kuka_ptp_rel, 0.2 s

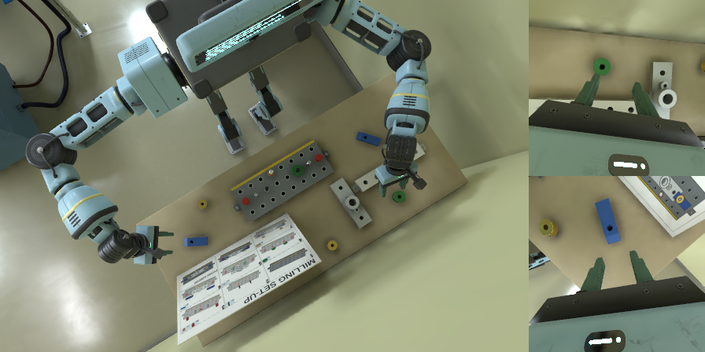R joints 64 91 -43 100 -71 69 -52, 443 -489 49, 23 36 -91, 84 -54 0, 46. L joints 104 37 -71 86 -118 78 38, 665 210 81, 46 -8 -88, -16 -99 0, 58. Torso joints 413. Base. Camera 558 -179 1199, -12 6 -99, 52 86 -2

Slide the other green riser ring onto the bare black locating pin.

R: PTP_REL {A1 -0.02, A2 0.01, A3 -0.02, A4 -0.06, A5 0.06, A6 -0.02, A7 -0.09}
L: PTP_REL {A1 -0.92, A2 -1.08, A3 -0.27, A4 -5.21, A5 -1.91, A6 -1.48, A7 1.69}
